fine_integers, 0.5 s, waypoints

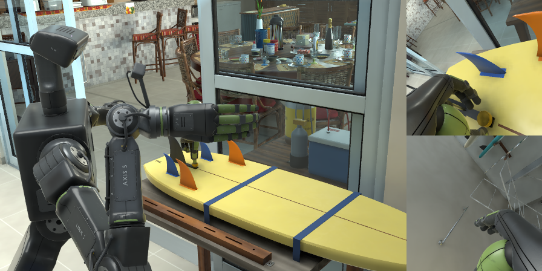R 410 -335 1355, 85 51 -13, 52 -85 11, 96, tips 15 -12 123, 21 106 124, 4 106 125, -13 107 122, -28 104 102. L 489 611 865, 1 0 -100, -16 -99 0, 36, tips 15 -21 125, 24 -72 125, 6 -72 125, -10 -40 66, -22 -39 59. Base. Camera 170 -1235 1630, 18 93 -33, 98 -21 -5
40962,-33459,135480,-20601,-6862,-18607,9600,1494,-1204,12306,2112,10564,12424,394,10632,12533,-1255,10667,12163,-2815,10435,10223,48940,61082,86488,-31303,2527,-126,3585,1483,-2111,12463,2417,-7197,12490,618,-7194,12525,-984,-4010,6607,-2152,-3880,5922,0,0,0

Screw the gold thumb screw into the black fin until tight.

40966,-33401,135493,-20590,-6856,-18616,9600,1492,-1200,12307,2112,10562,12425,393,10631,12533,-1256,10666,12164,-2816,10434,10224,48888,60922,86543,-31368,-1470,-103,3613,1504,-2135,12461,2385,-7276,12493,622,-7201,12521,-995,-4025,6556,-2105,-3887,5842,9,-9,0
